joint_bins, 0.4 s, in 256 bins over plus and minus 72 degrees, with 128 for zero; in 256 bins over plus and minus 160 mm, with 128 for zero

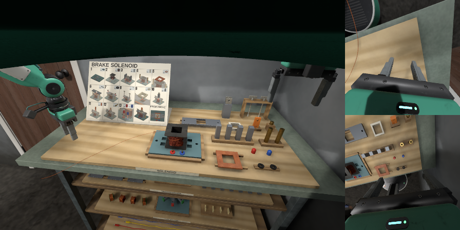R joints 21 29 -20 108 37 -115 29, 523 -284 254, 0 0 -100, 0 -100 0, 110. L joints 58 64 -108 87 73 -43 -171, 456 491 56, 1 0 -100, 39 92 1, 50. Torso joints 945. Base. Camera 37 -23 448, 85 18 -50, 20 -98 0

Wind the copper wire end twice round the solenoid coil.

128 128 128 128 128 128 128 255 123 133 127 146 108 128 155 89 128 128 128 128
